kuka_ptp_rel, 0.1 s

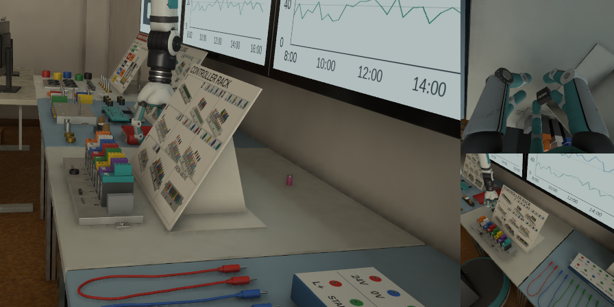R joints -33 78 98 -15 11 162, 401 205 834, -7 -10 -99, -42 -90 12, 48, tips 0 -30 146, 29 -9 146, 20 26 147, -21 26 147, -28 -9 146. Torso joints 983. Base. Camera 124 -1185 1160, 32 92 -24, 95 -31 9

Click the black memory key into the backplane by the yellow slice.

PTP_REL {A1 -0.97, A2 -2.19, A3 3.51, A4 1.41, A5 -1.94, A6 -4.60}
GRIP(12.9)
SET_thumb({thumb_x 0.0, thumb_y 4.7, thumb_z -2.0})
SET_index({index_x -6.2, index_y 1.9, index_z -3.0})
SET_middle({middle_x -3.7, middle_y -5.5, middle_z -3.4})
SET_ring({ring_x 4.1, ring_y -5.4, ring_z -3.4})
SET_little({little_x 6.3, little_y 2.0, little_z -3.0})
